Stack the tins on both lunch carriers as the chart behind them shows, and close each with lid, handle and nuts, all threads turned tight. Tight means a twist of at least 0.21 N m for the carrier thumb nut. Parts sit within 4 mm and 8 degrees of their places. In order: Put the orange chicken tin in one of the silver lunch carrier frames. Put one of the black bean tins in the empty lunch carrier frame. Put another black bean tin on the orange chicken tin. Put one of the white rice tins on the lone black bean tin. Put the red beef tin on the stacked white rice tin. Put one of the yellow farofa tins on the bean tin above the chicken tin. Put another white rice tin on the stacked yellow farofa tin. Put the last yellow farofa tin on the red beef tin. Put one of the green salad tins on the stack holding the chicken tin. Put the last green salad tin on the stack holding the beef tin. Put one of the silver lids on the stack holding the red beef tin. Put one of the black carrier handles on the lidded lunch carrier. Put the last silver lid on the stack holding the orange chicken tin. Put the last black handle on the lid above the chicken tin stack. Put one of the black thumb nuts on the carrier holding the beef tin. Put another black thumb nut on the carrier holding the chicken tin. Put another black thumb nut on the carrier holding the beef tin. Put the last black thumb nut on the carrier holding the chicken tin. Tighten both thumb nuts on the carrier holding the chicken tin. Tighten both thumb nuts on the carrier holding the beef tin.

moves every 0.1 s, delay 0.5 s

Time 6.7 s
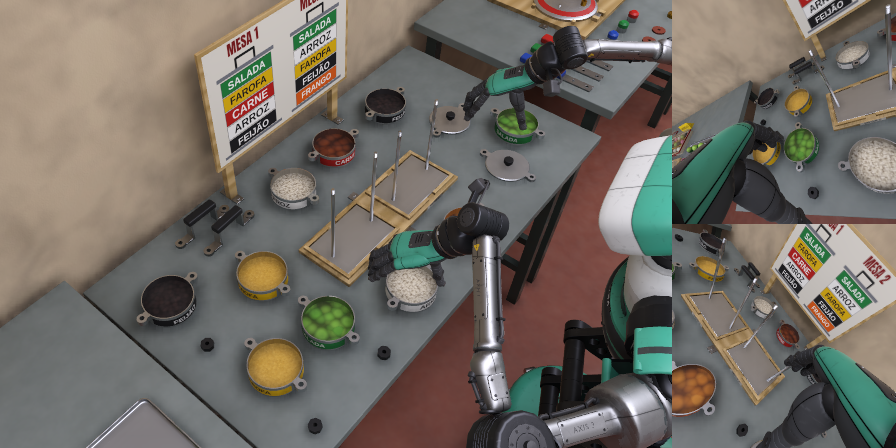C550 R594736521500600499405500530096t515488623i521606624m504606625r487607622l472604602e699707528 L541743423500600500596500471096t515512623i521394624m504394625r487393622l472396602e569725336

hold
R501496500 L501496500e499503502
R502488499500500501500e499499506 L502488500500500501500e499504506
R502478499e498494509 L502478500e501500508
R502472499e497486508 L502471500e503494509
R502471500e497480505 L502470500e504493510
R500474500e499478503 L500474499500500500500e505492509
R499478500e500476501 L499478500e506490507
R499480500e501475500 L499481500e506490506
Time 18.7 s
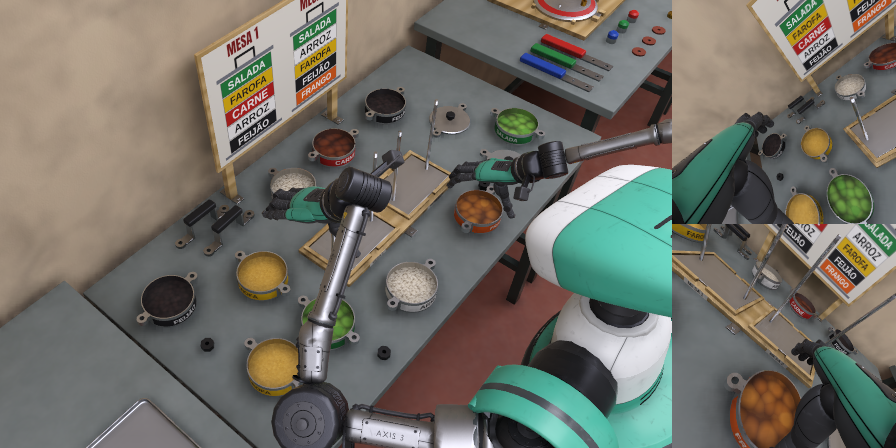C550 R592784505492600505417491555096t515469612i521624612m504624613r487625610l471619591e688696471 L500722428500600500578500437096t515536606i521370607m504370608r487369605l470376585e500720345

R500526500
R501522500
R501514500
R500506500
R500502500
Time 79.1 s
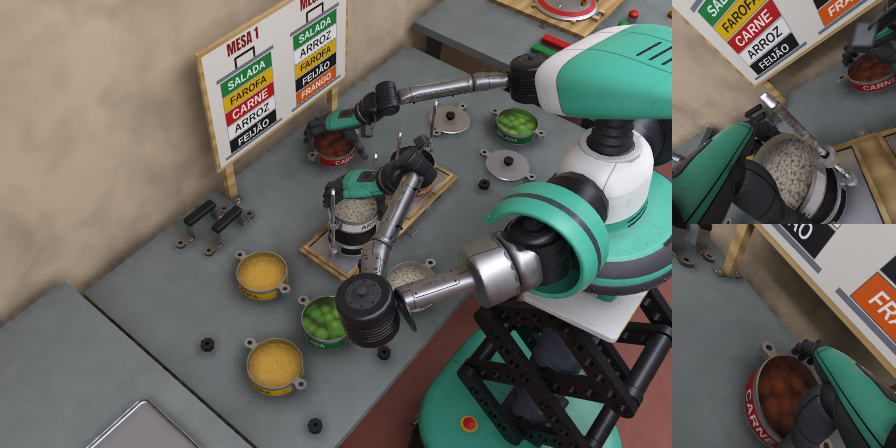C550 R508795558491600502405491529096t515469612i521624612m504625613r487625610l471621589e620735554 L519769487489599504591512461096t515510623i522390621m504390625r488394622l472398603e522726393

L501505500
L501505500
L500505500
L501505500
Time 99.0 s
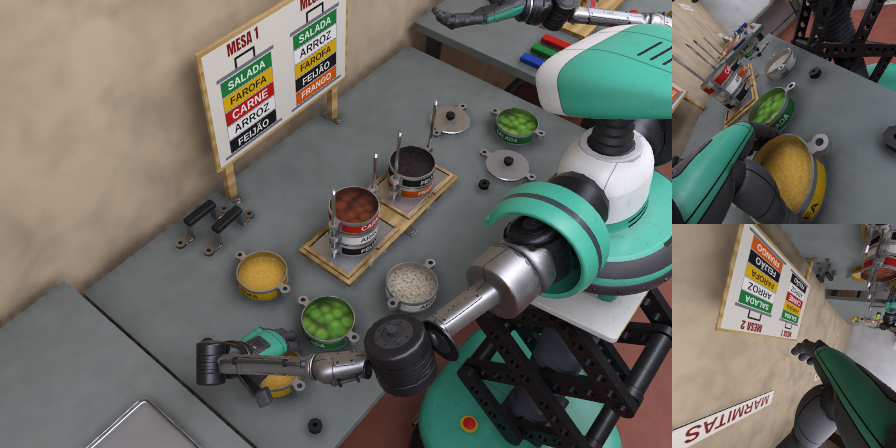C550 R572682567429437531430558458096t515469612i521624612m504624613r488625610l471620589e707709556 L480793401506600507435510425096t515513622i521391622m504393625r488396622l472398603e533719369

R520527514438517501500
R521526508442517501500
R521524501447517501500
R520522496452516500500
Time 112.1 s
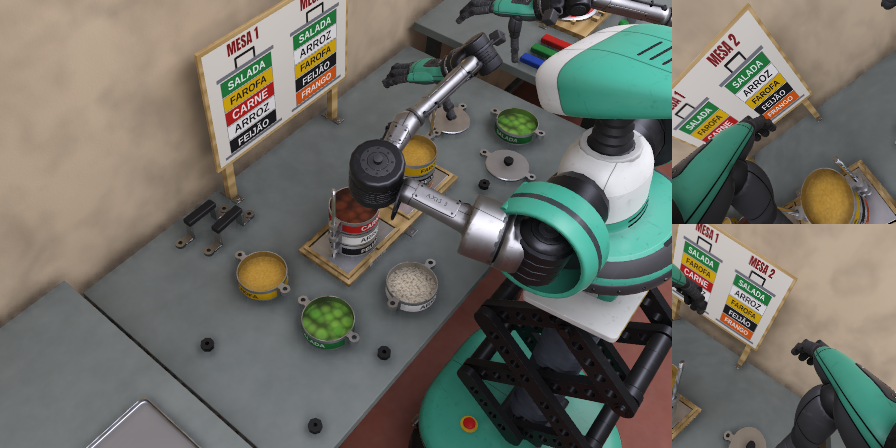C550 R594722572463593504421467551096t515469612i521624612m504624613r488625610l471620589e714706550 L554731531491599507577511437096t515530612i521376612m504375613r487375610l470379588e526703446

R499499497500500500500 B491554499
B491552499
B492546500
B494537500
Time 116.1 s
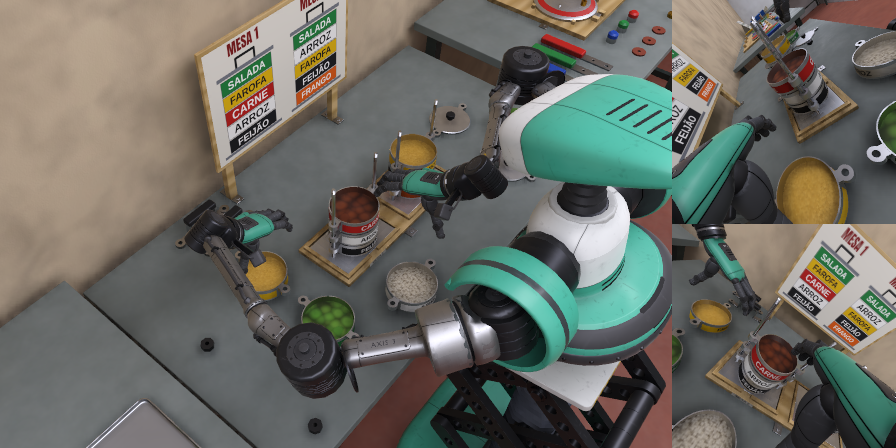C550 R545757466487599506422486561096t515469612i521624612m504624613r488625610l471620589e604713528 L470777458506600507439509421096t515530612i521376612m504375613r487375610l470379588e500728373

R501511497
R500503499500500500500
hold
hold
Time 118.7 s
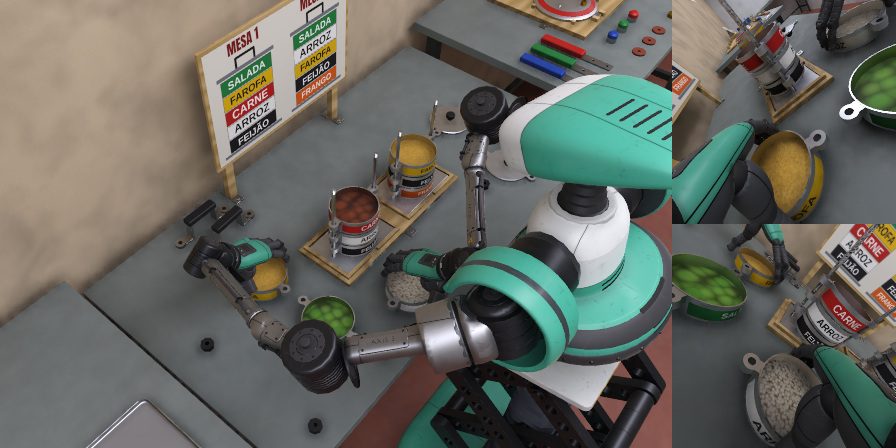C550 R549796450493600506423491563096t515475615i521616618m504616620r488617616l472612597e587726512 L468794455506600507434509425096t515525616i521384618m504383619r487383616l472387596e501734376

Rt500505503m500502499r500494502l500496502 Lt500497502m500498499r500505501l500506503
Rt500504501i500497501m500497500r500498501l500502499 Lt500494503m500498499r500505500l500504502
Rt500511503i500494503m500495502 Lr500499500l500501500
Rt500518504i500491504m500493502r500497501 Lt500496501i500501500m500501500r500496499l500495497
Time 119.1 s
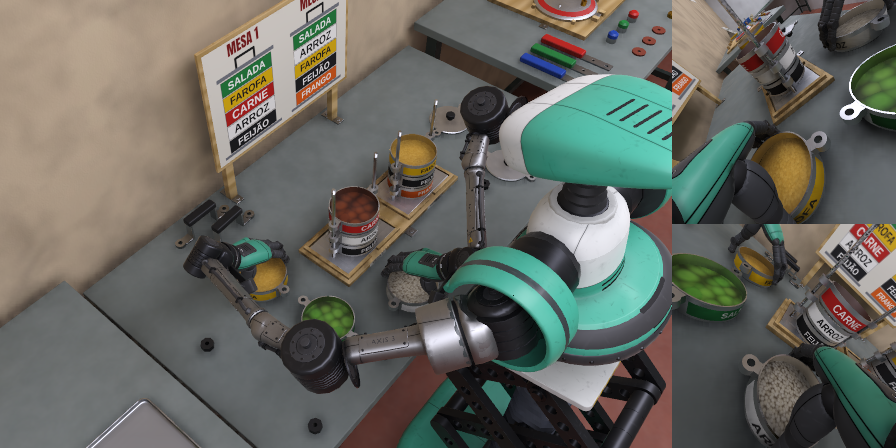C550 R549796450493600506423491563096t515479618i521616618m504611623r488612619l472607601e587726512 L468794456506600507434509425096t515521618i521386619m504388622r488390620l472392599e501734376

Rm500493502r500495501 Lt500490502i500504502m500503501
Rt499512503i500494503m500491502r500494502 Lt500485503i500507503m500505501r500501500
Lt500485503i500507503m500505501
Rt498511502r501495501 Li500507503m500507502r500502501l500500501
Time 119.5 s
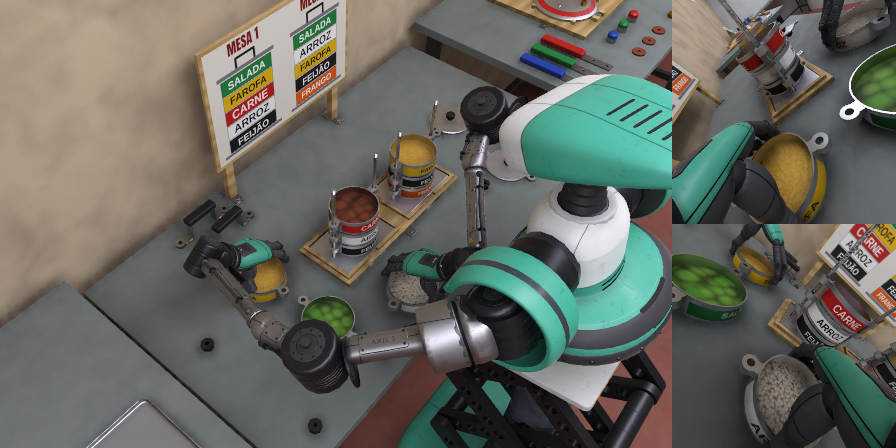C550 R549796450493600506423491563096t516483621i521615618m504610623r487608621l472603603e587726512 L468794455506600507434509425096t515517621i521385619m504388622r487395621l472399604e501734376

Rm501492501r501495501
Lt499488502r501503501
Li499507502
Ll500499500
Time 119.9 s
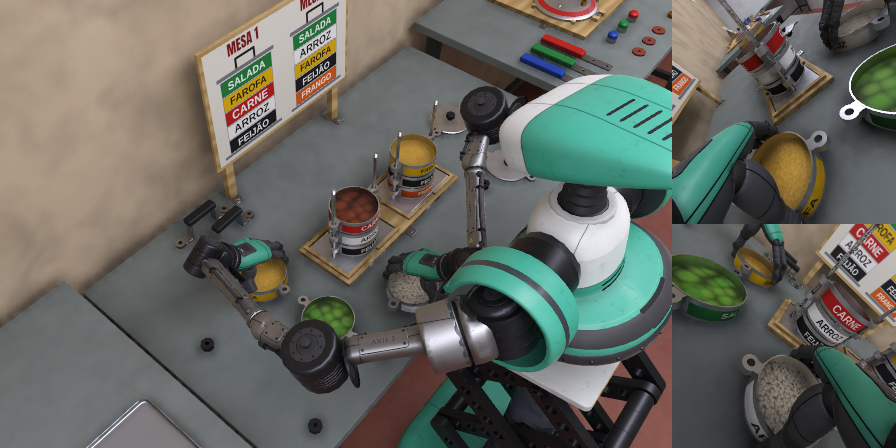C550 R549795450493600506423491563096t516488622i521612620m504609624r487607622l472605602e587726512 L468794455506600507434509425096t516510623i521388620m504389623r487392621l472395601e501734376

hold
Rt496510501i499493502
R500499500
R500491500
R500479502
R500460506e505480511
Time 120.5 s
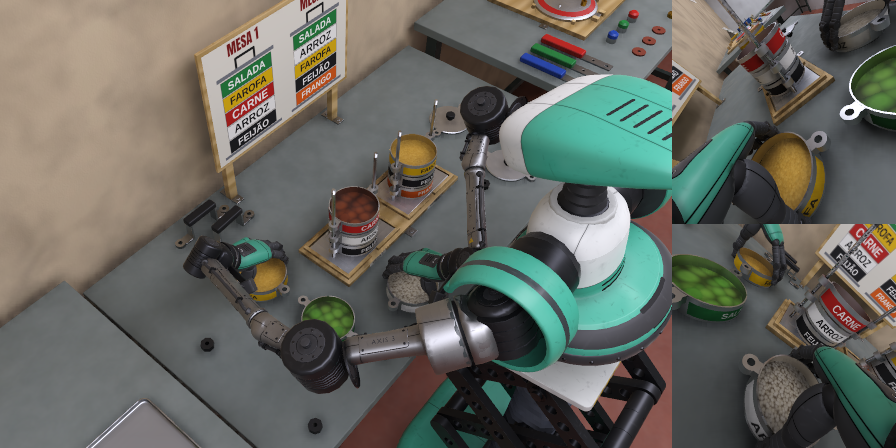C550 R549795450493600506423491563096t517490622i521612620m504609624r487607621l472605602e587726511 L468794456506600507434509425096t516509623i521389621m504390623r487392621l472396603e501734376

R500446512e510472516
R501438517e514461518
R501437521t495508501r502493502e518444517
R501438521e523438516
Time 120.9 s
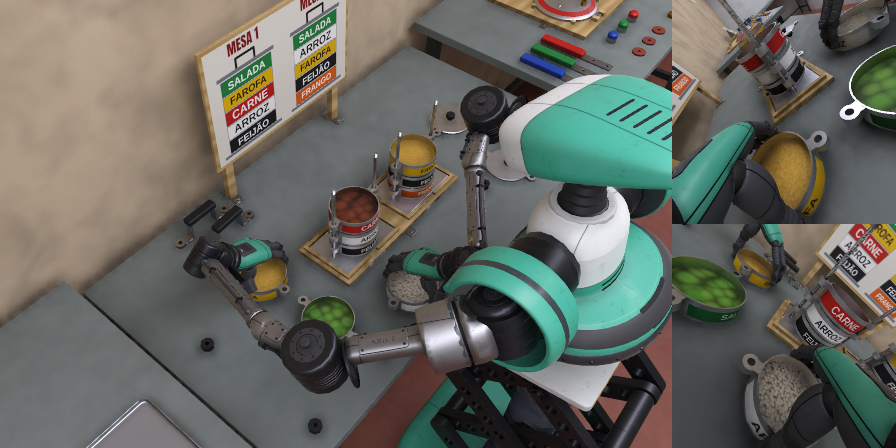C550 R549794450493600506423491563096t516491623i521612620m504610624r487608621l472605602e587725512 L468794456506600507434509425096t516509623i521389620m504390623r487392621l472396602e501734376

R501438522e530451518 Lt498489502m501508501r500504501
R502440526e536468519
R502443532e541480521
R501450541501499500500e549485523
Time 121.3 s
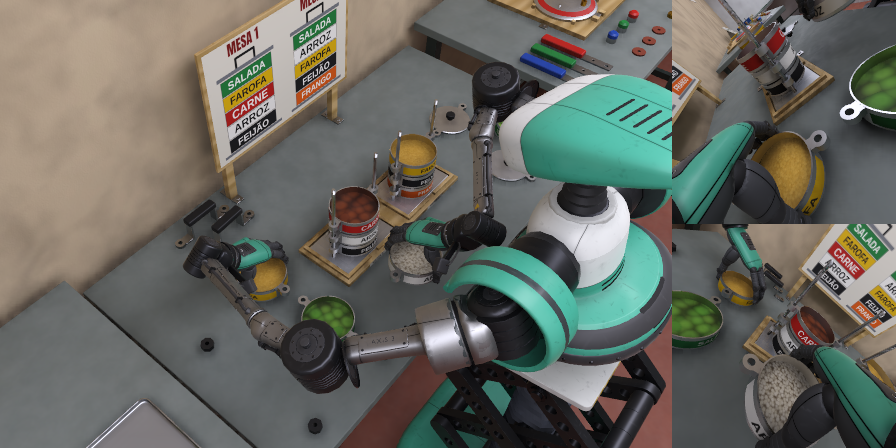C550 R549773455493600506423491564096t516491623i521612620m504610624r487608621l472605602e590715517 L468794456506600507434509425096t516509623i521388620m503389623r487392621l472396602e501734376

R502457548
R502468555
R503477560
R503488564
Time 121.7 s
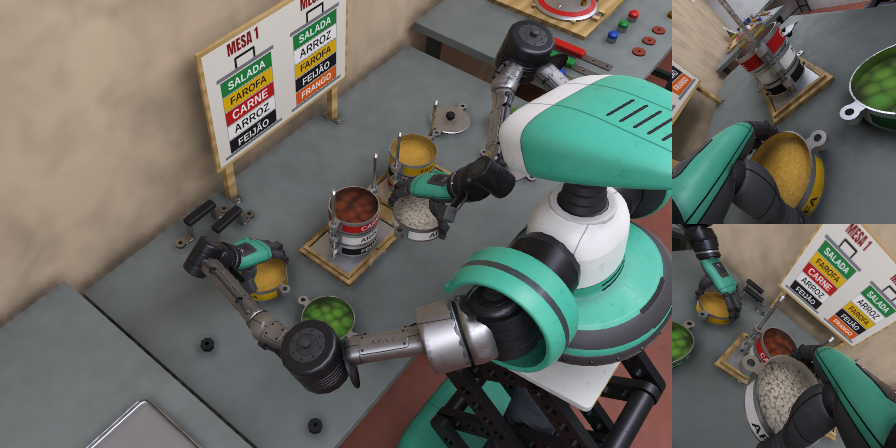C550 R550751463493600505423492564096t515490622i521611620m504610624r487608621l472605602e602696525 L468794456506600507434509425096t516509623i521388620m504389623r487391621l472396602e501734376

R503494565t498509502r501493502
R503499565
R503499563
R503499557
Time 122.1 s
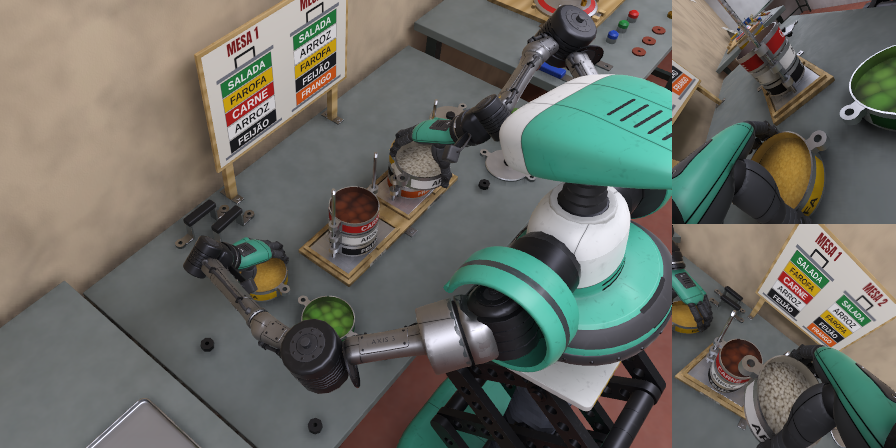C550 R550733484493600505423491563096t514489622i521611620m504609624r488607621l472605602e623693533 L468794456506600507434509425096t516509623i521388620m504389623r487392621l472396602e501734377

R502500547
R501502531
R500505517
R500505506
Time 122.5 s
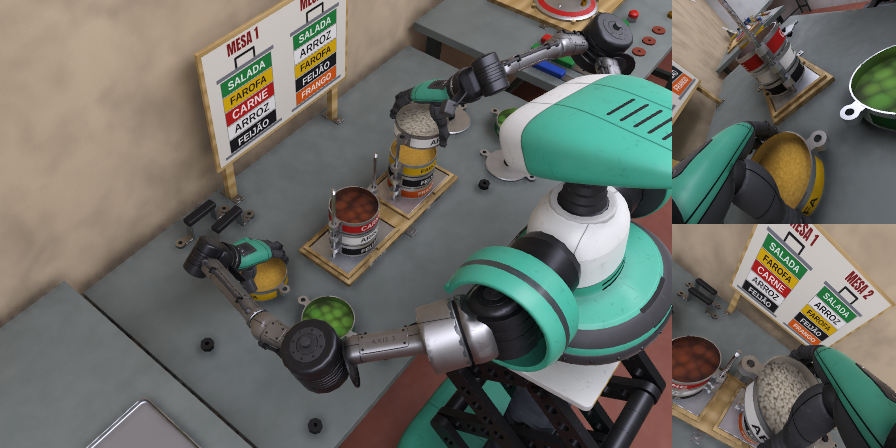C550 R552731511494600505423492563096t515489622i521610620m504609624r487607622l472605602e644699537 L468794456506600507434509425096t516509623i521389620m504389623r487392621l472396602e501734376

R500504501 Lt497488502i500507503
hold
Rt499510502i499496502r501493502
hold
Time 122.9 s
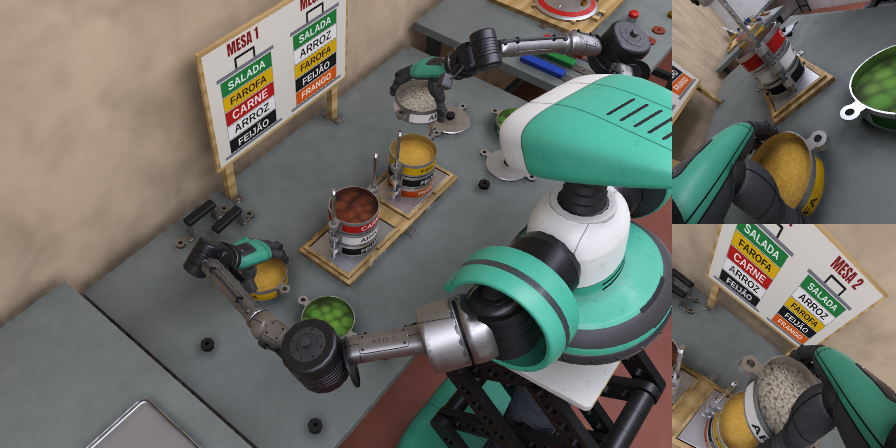C550 R552731528493600505423492563096t515488622i521611620m504609624r487607622l472605602e654704537 L468794456506600507434509425096t516509623i521389620m504389623r487392621l472396602e501734376

hold
R500501499
R501503499
R501504499
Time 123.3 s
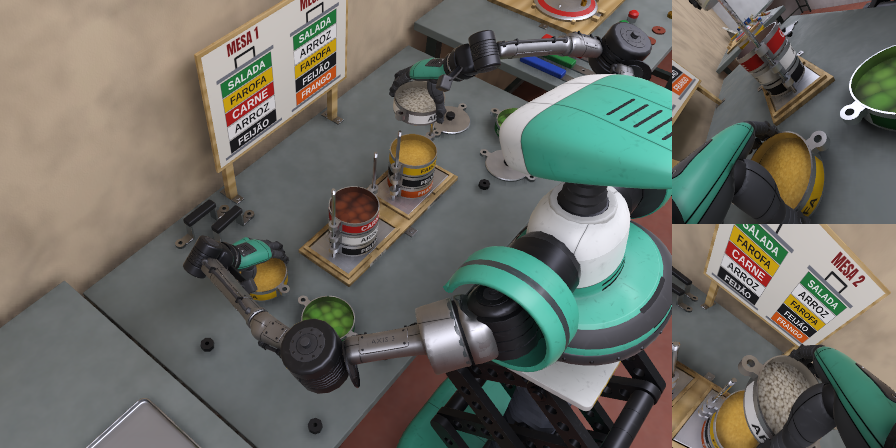C550 R552733529493600506423491563096t515489622i521611620m504609624r487607622l472605602e655704537 L468794456506600507434509425096t515509623i521388620m504389623r487392621l472396602e501734376

R501504499
R501505499
R501505499
R501505499500500501500
R501504500 Lt499489502r501504501
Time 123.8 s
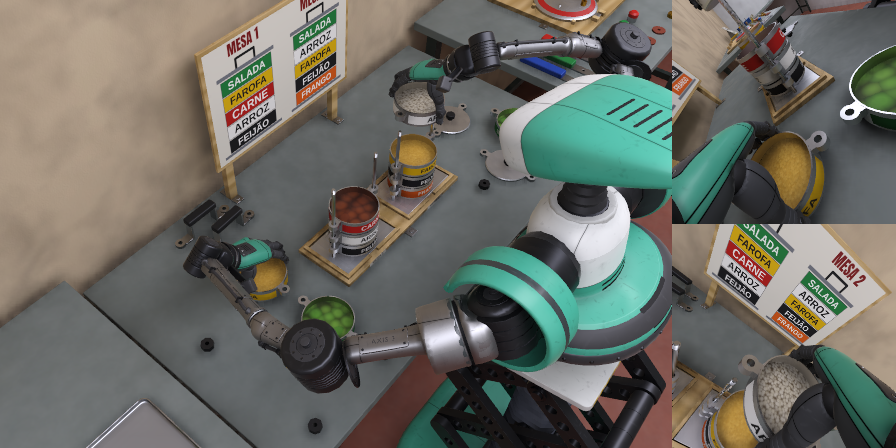C550 R552734528493600506423491563096t516489622i521612620m504609624r487607622l472605602e655705537 L468794456506600507434509425096t515509623i521388620m504389623r487392621l472396602e501734377

R501504500
R500504500t497509502i500494502r501492502
R500505499
R500505500
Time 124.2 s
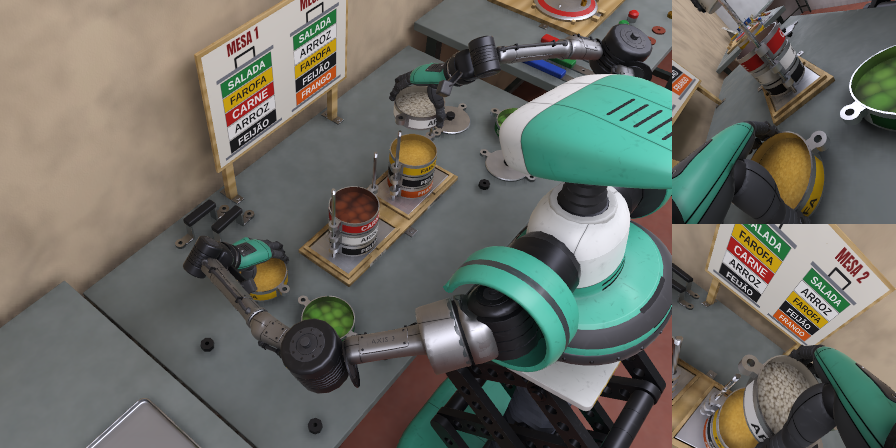C550 R553736528493600506423491563096t516489622i521612620m504609624r487607622l472605602e656705537 L468794456506600507434509425096t515509623i521388620m504389623r487392621l472396602e501734377

R500505500
R500504500
R500504499
R500505499
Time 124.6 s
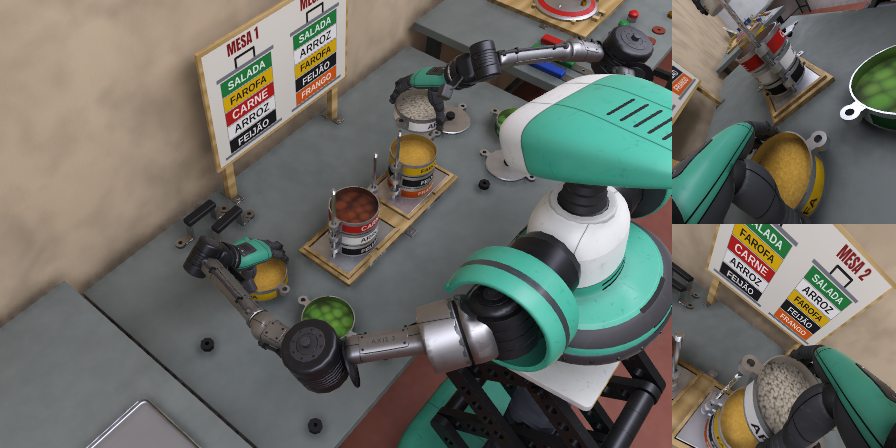C550 R553738528492600505423491563096t516489622i521612620m504609624r487606622l472605602e657706537 L468794456506600507434509425096t515509623i521388620m504389623r487392621l472396602e501734377

R500505500
R500505500
R500504500
R500504499
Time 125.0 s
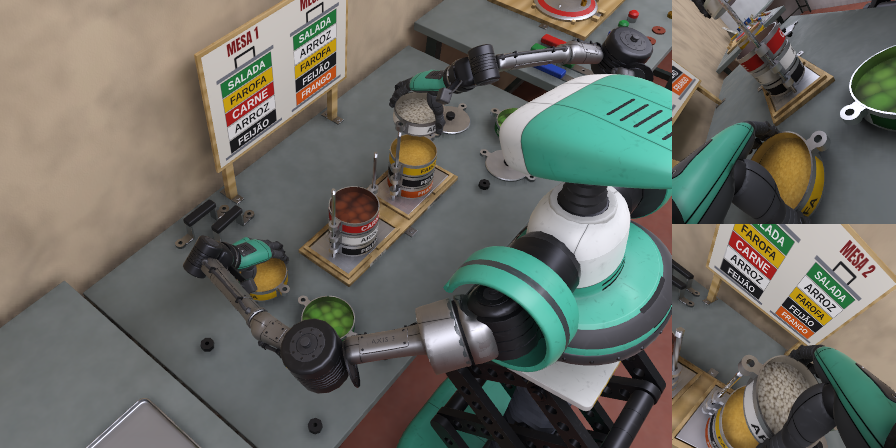C550 R553740528493600505423491563096t516488622i521611620m504609624r487606622l472605602e657707537 L468794456506600507434509425096t515509623i521388620m504389623r487392621l472396602e501734377

R500503500
hold
R501500500 Lt500489502i499507502r500505502
hold
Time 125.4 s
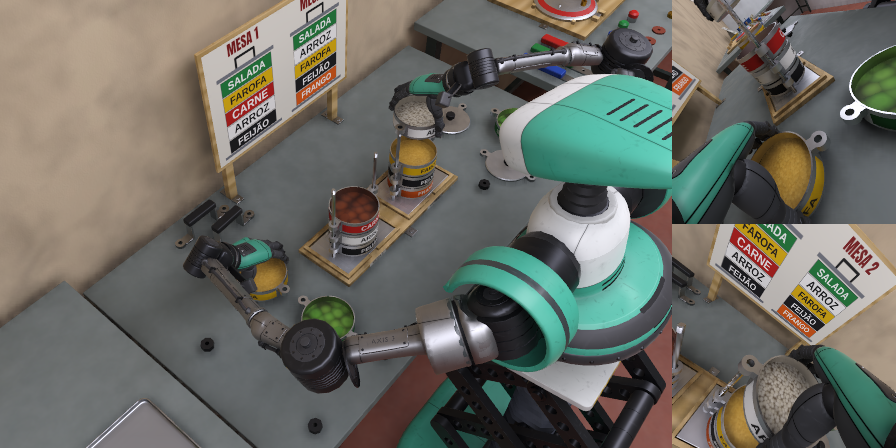C550 R553743528492600505423491563096t516488622i521611620m504609624r487606622l472605602e657708537 L468794456506600507434509425096t515509623i521388620m504389623r487392621l472396602e501734377

hold
R500507499 Lr500506502
R500517499
R500530500e502506500
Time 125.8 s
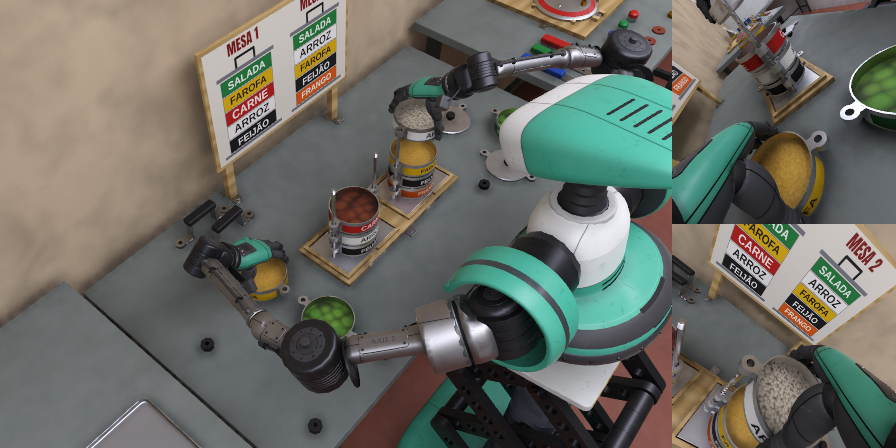C550 R553744528493600505423491563096t516488622i521611620m504609624r487606622l472605602e657708537 L468794456506600507434509425096t515509623i521388620m504389623r487392621l472396602e501734377

R500535500501501500500i499496501e500507500
R501532500e500507500
R500522499
R500513500
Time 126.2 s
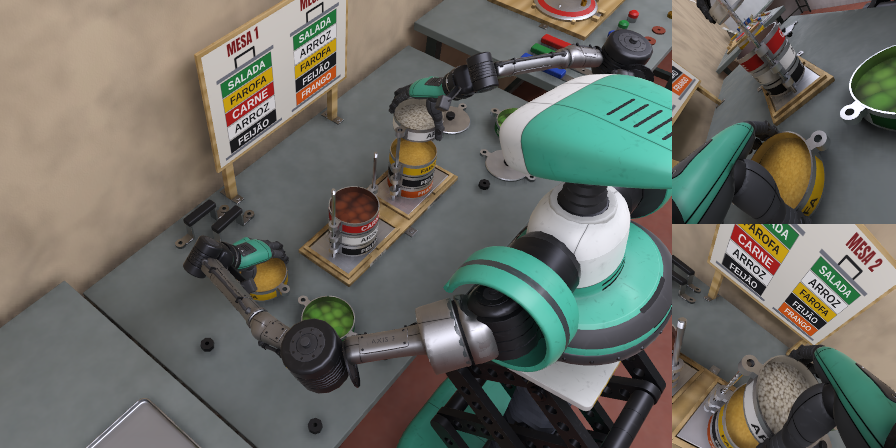C550 R553745528492600506423491563096t516488622i521611620m504609624r487606622l472605602e658709536 L468794456506600507434509425096t516509623i521389620m504389623r487392621l472396602e501734377

R500507500
Rt496509502 Lt497489502r501506502
hold
hold
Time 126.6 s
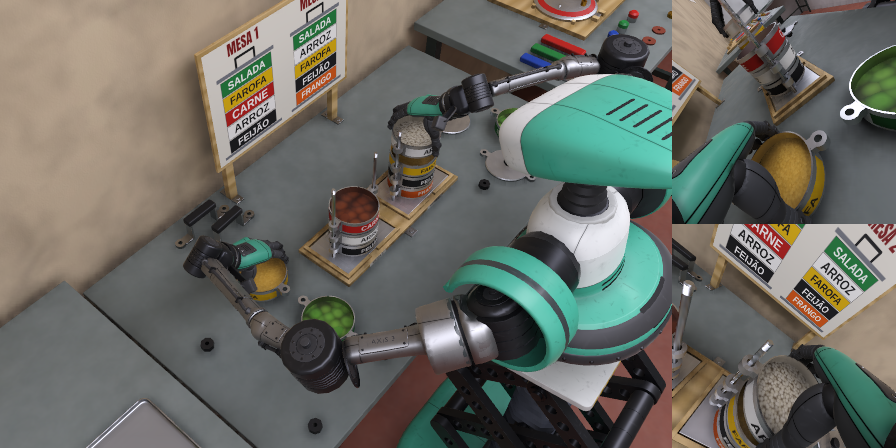C550 R553758528493600506423490563096t516488622i521611620m504609624r487606622l472605602e658711536 L468794456506600507434509425096t516509623i521389620m504389623r487392621l472396602e501734376

R500500500t497507501i500497501m501494501r501494502
Rt499503500i500499500m500498500r500498501
Rt500499500i500501500m500501500r500500499
Rt500497499i500501499m500501499r500500499l500502499
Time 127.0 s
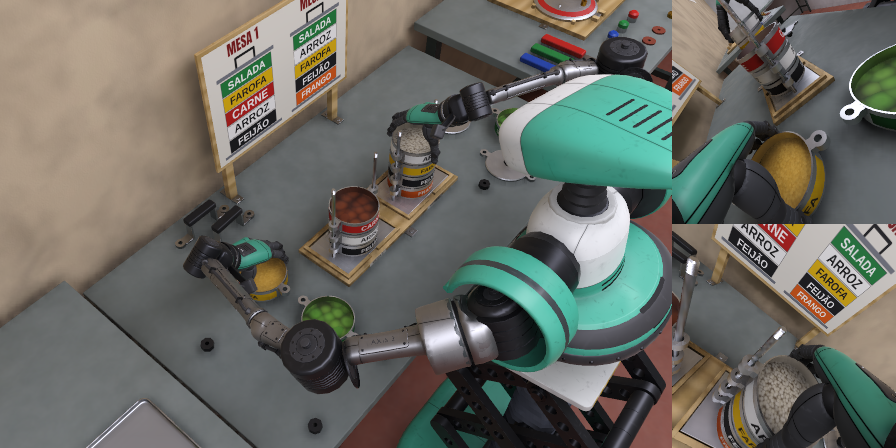C550 R553762528493600506423490563096t515488622i521611620m504609624r487606622l472605602e658713537 L468794456506600507434509425096t516510623i521389620m504389623r487392621l472396602e501734376

Rt500498499i500502499m500502499r500502499l500503498
Rt500499499i500502498m500502498r500503499l500503498
Rt500495497i500507495m500507495r500507496l500507495
Rt502487494i500513491m500511492r501515490l499512490
Rt499487493i500512492m500511492
Rt501491494i500506496r500509494
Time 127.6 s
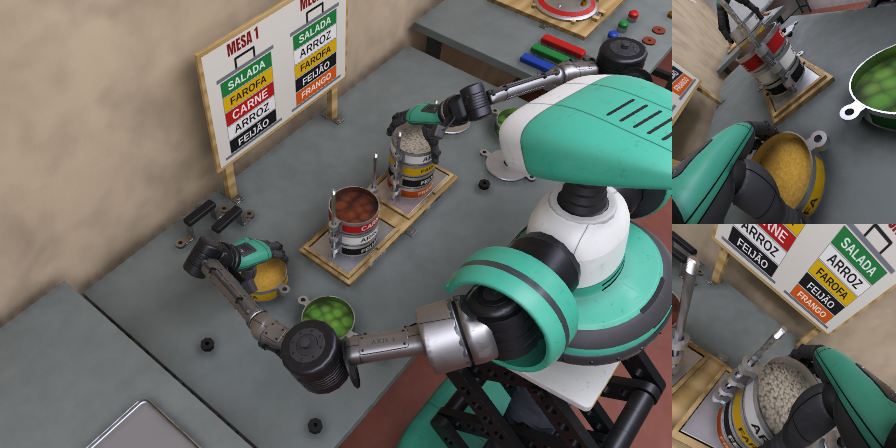C550 R553762528493600506423490563096t515486621i521612620m504610624r487607621l472605602e658713537 L468794456506600507434509425096t516510623i521389620m504389623r487392622l472396602e501734376

Rt499496497i500500501l500504496
Ri500498502r500501499
Rt499499499i500498502 L500499500
Rl500501499 L500490500
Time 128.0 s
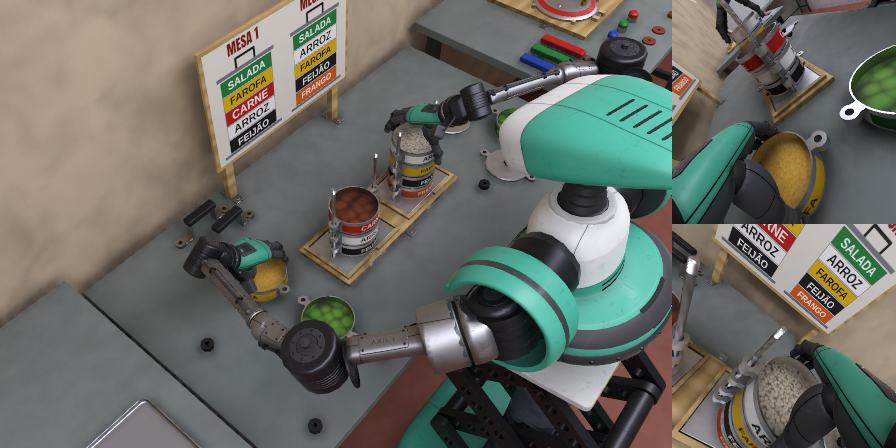C550 R553762528493600507423490563096t516476617i521623612m504620617r487619614l471615594e658713537 L468794456506600507434509425096t516510623i521389620m504389623r487392622l472396602e501734376

R500498500 L501478502500499500500e497489495
R501490499 L502460509500492500500e496483489
R503480501500501500500 L506446516500484500500e496480484
R513475508500507500500 L509439523500477500500e497479483
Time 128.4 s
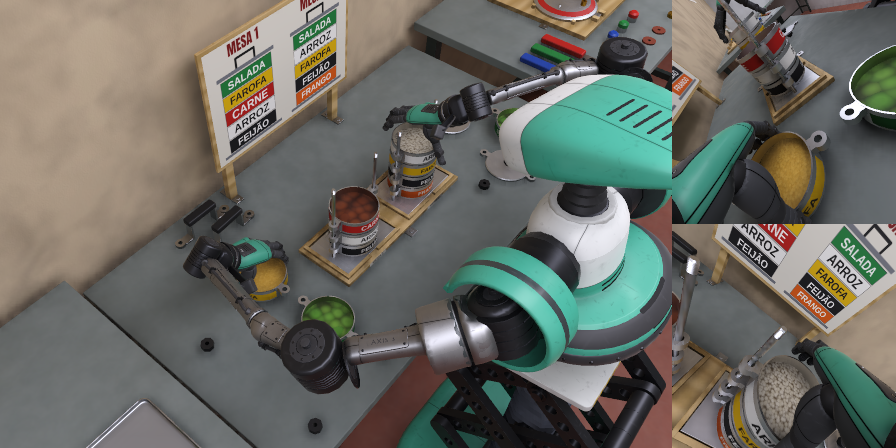C550 R553762528493600507423490563096t515470613i521625611m504624613r487625610l471620589e658713537 L468794456506600507434509425096t516510623i521389620m504389623r487392622l472396602e501734376

R526476519500514500500 L511438527500473499500
R540485529500522500500 L511440530500471499500
R548494536500527500500 L512440531500470499500
R552502539500530499500 L515442530500470500500t497489502
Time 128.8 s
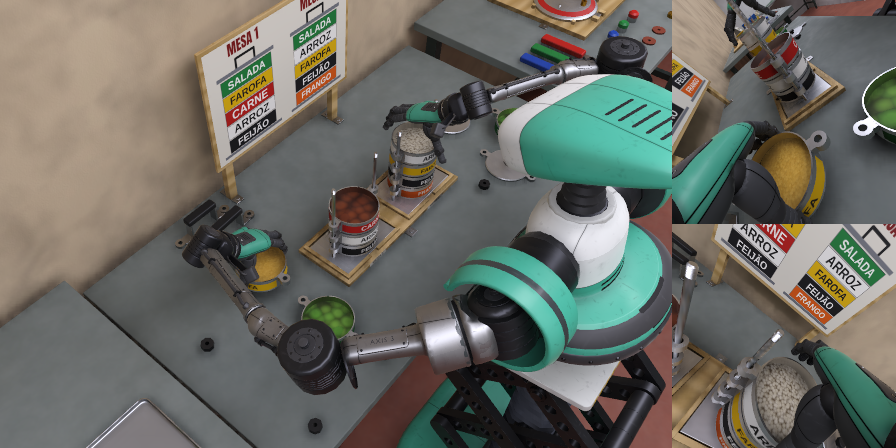C550 R553760528493600506423490563096t515469612i521624612m504624613r487625610l471621589e658712537 L469784458505600507439509421096t516510623i521389620m504389623r487392622l472396602e500731374

R552506539499531499500 L519446528500470500500
R551510538500531499500 L525452525500470500500e498474507
R550514537500531499500 L532459522500469499500
R549519536500531499500 L541467519500469499500
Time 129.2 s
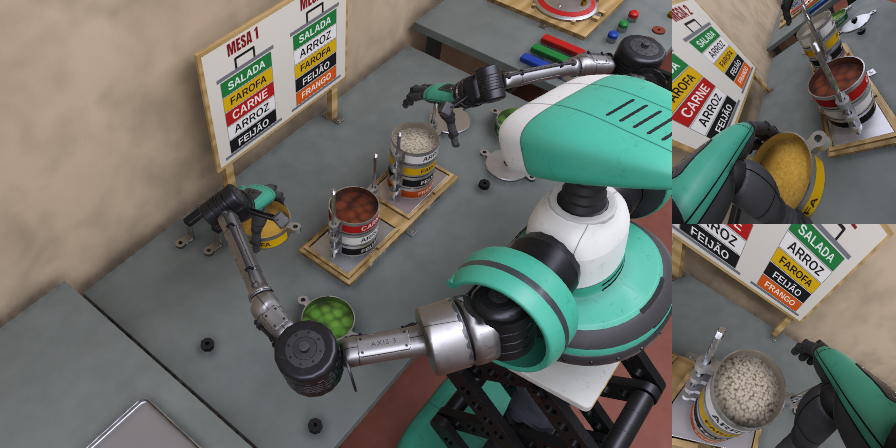C550 R565752536494600508439490579096t515469612i521624612m504624613r488625610l471621589e665710534 L473760469503600508472508404096t516510623i521389620m504389623r487392622l472396602e499723369

R548523536500531500500 L548475515500469499500
R547527535500531500500 L555483512500469500500
R546531535500531499500 L559490509500470500500
R545534534500530499500 L557496506500473500500
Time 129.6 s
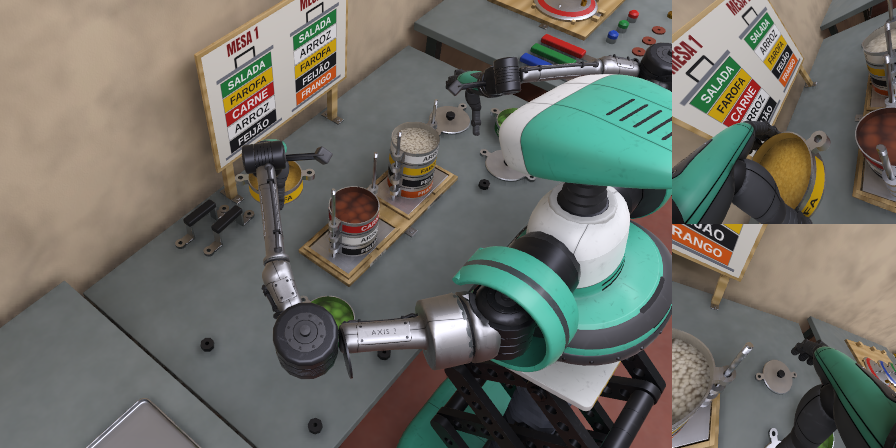C550 R585755552498600509477491597096t515469612i521624612m504624613r488625610l471621589e677711529 L480739480499600508514508401096t515510623i521389620m504389623r487392622l472396602e498714371

R544534533500530499500 L549499504500477500500e505484536
R540532530500527500500 L533502502500485500500
R533528525501523500500 L518505501500492499500
R521523516501515500500 L506506500
